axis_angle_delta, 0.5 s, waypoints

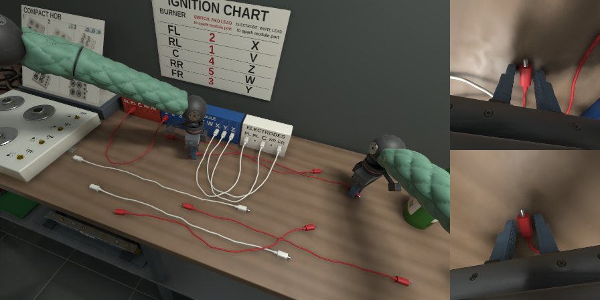R 855 -638 13, 0 0 -100, -74 67 0, 28. L 837 -32 12, 0 0 -100, 98 19 0, 28. Base. Camera 231 -292 663, 71 16 -69, 29 -96 7

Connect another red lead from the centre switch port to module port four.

right position: 0.0 0.0 0.0; rotation: 0.10 0.12 -0.99 0.5; gripper: 0.0
left position: 0.0 0.0 0.0; gripper: 0.0
base: 0.0 0.0 0.0
